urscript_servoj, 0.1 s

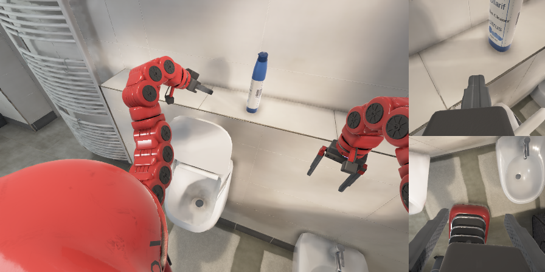R joints 37 35 -32 4 16 -38 34, 638 -33 1170, 0 0 -100, 0 -100 0, 80. L joints 70 21 -24 21 17 -39 -33, 675 446 1278, 77 -19 -61, -23 -97 2, 0. Torso joints 810. Camera 149 53 1680, 56 44 -70, 62 -78 0
servoj([0.6377, 0.6166, -0.5664, 0.0748, 0.2743, -0.6588, 0.5901]) # right
rq_move(0) # right
servoj([1.2239, 0.3598, -0.4217, 0.3746, 0.2937, -0.6734, -0.5754]) # left
rq_move(255) # left
set_torso([0.810])

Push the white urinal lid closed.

servoj([0.6378, 0.6165, -0.5656, 0.0742, 0.2739, -0.6581, 0.5883]) # right
servoj([1.1975, 0.3201, -0.3766, 0.3811, 0.3125, -0.6766, -0.7246]) # left
rq_move(254) # left
